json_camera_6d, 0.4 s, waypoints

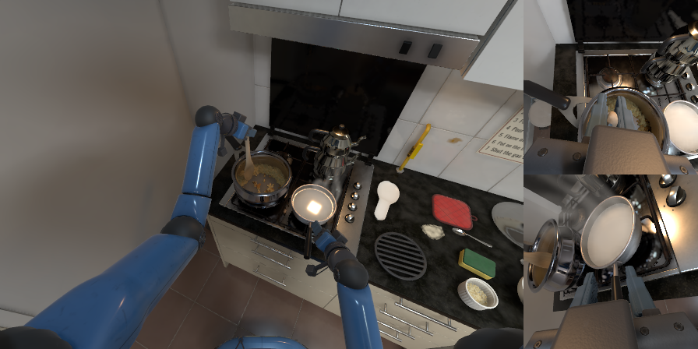R 197 185 773, -8 -26 96, 76 61 22, 42. L -42 -156 842, 47 -1 88, 77 49 -41, 14. Base. Head 0 50. Camera 911, 0 -64 -77
{"right": {"position": [0.197, 0.185, 0.773], "rotation": [0.646, -0.749, -0.149, 0.760, 0.611, 0.223], "gripper": 0.042}, "left": {"position": [-0.042, -0.156, 0.842], "rotation": [0.428, -0.871, -0.241, 0.769, 0.491, -0.408], "gripper": 0.014}, "base": [0.000, 0.000, 0.000], "head": [0.001, 0.872]}

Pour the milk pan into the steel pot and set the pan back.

{"right": {"position": [0.198, 0.185, 0.772], "rotation": [0.646, -0.749, -0.149, 0.760, 0.611, 0.223], "gripper": 0.042}, "left": {"position": [-0.027, -0.118, 0.809], "rotation": [0.430, -0.870, -0.240, 0.769, 0.492, -0.408], "gripper": 0.000}, "base": [0.000, 0.000, 0.000], "head": [0.004, 0.871]}
